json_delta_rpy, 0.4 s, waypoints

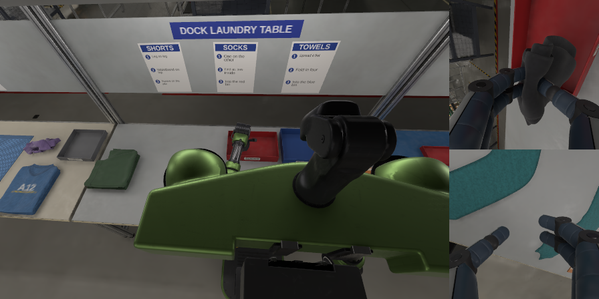R 300 -136 152, 17 -20 -97, 62 -74 26, 37, tips 0 -28 145, 12 26 146, -12 27 146. L 660 122 211, 68 2 -74, -74 -2 -68, 8, tips 0 22 144, 12 -3 147, -12 -3 146. Base. Camera -109 122 1248, 55 8 -83, 8 -100 -5

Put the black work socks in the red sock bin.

{"right": {"position": {"x": 0.1, "y": 0.1, "z": -0.1}, "thumb": {"thumb_x": 0.0, "thumb_y": 0.1, "thumb_z": 0.0}, "index": {"index_x": 0.0, "index_y": -0.1, "index_z": 0.1}, "middle": {"middle_x": 0.0, "middle_y": 0.8, "middle_z": 0.4}}, "left": {"position": {"x": 125.7, "y": 5.7, "z": -3.3}, "rotation": {"roll": 0.0, "pitch": -2.7, "yaw": -2.2}, "grip": 0.00, "thumb": {"thumb_x": 0.0, "thumb_y": -23.1, "thumb_z": -9.5}, "index": {"index_x": 0.0, "index_y": 20.3, "index_z": -11.7}, "middle": {"middle_x": 0.0, "middle_y": 18.4, "middle_z": -10.5}}, "base": {"forward": 0.0, "left": 0.2, "turn_left": 0.0}}
